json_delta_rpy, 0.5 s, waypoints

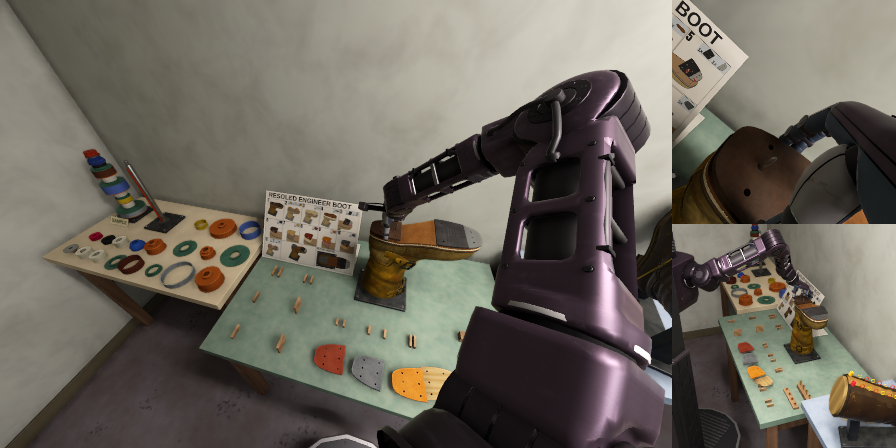R 478 -422 313, 0 -1 -100, 71 -71 1, 70, tips 12 0 104, 19 81 106, 5 83 106, -9 36 47, -18 35 43. Base. Camera 125 -46 753, 66 -38 -65, -50 -87 0

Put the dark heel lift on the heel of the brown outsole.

{"arm": {"position": {"x": -0.8, "y": 0.2, "z": -6.1}, "rotation": {"roll": 0.0, "pitch": -0.1, "yaw": 0.0}, "grip": 0.68, "thumb": {"thumb_x": -0.3, "thumb_y": 15.3, "thumb_z": 0.5}, "index": {"index_x": 1.0, "index_y": -5.0, "index_z": 1.0}, "middle": {"middle_x": 0.0, "middle_y": -10.9, "middle_z": 0.2}, "ring": {"ring_x": -0.3, "ring_y": -0.6, "ring_z": -0.2}, "little": {"little_x": 0.3, "little_y": 0.0, "little_z": -0.1}}}
